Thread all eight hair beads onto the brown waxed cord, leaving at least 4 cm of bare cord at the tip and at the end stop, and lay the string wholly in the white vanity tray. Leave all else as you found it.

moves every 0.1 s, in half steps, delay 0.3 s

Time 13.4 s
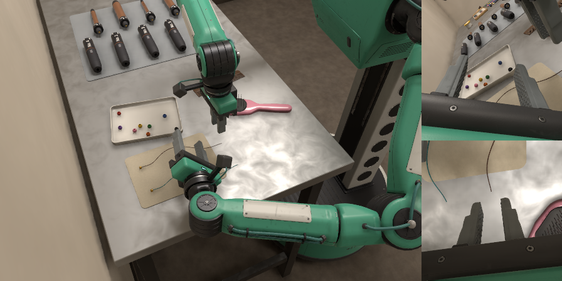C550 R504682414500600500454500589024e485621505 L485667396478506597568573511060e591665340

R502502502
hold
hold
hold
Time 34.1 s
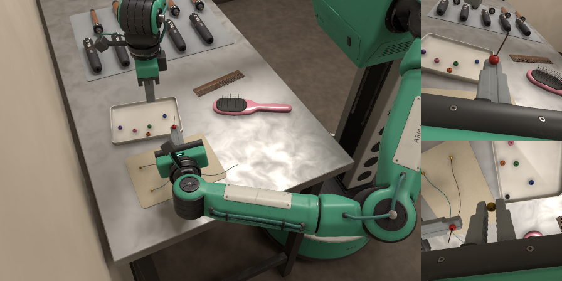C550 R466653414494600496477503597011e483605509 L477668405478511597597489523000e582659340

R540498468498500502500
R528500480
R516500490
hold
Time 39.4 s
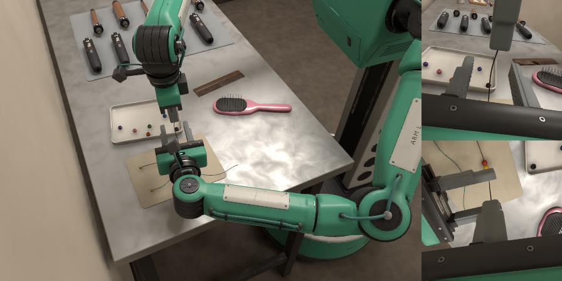C550 R477660403505600504478497597000e489609493 L476668407478505597597500523046e582663343

L500500502501500496460
L500500502500500498463
hold
hold
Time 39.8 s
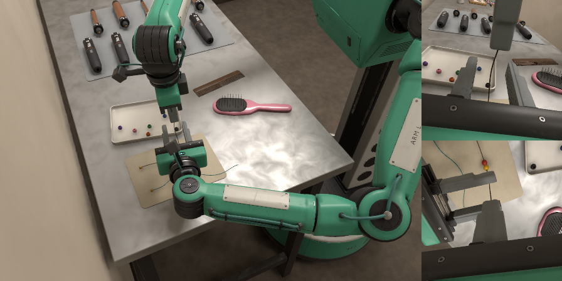C550 R477660403505600504478497597000e489609493 L476668407478505597597499523027e582663343

hold
hold
hold
hold
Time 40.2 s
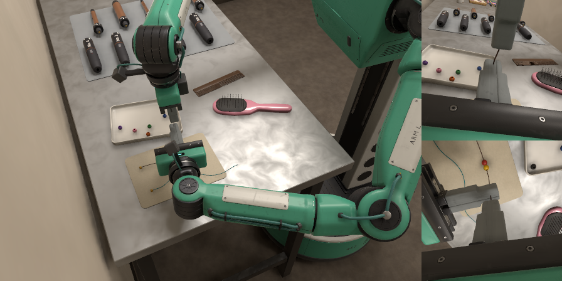C550 R477660403505600504478497597000e489609493 L476668407478505597597498522000e581663343

hold
hold
hold
hold
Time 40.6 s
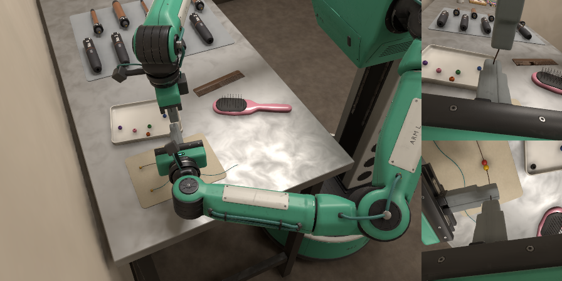C550 R477660403505600504478497597000e489609493 L476668407478505597597498522000e582663343

hold
hold
hold
hold
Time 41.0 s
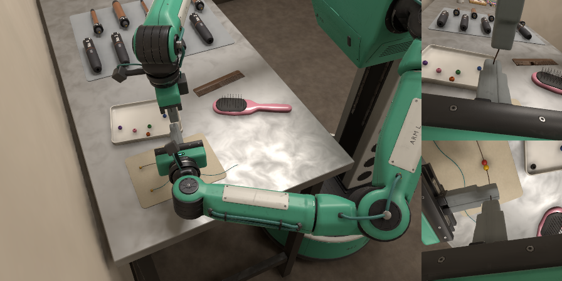C550 R477660403505600504478497597000e489609493 L476668407478505597597498522000e582663343

hold
R502498502500500500524
hold
hold
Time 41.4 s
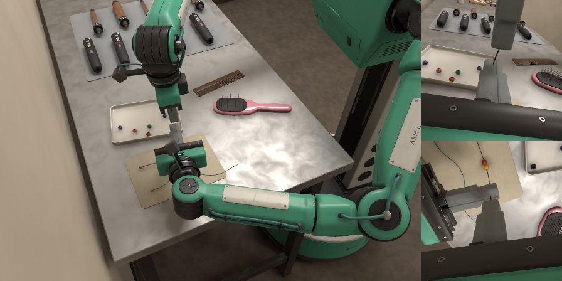C550 R477660403505600504478497597000e489609493 L476668407478505597597498522000e582663343

hold
R502494502
R502484500
R498472502
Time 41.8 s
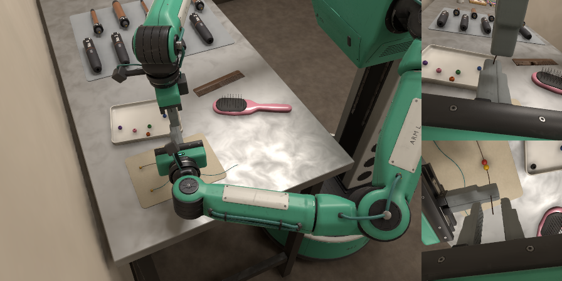C550 R477660403505600504478497597024e489609493 L476668407478505597597498522000e582663343

R475472516500504502500
R446476534498508502500
R425482548498508502500
R420490552498508502500
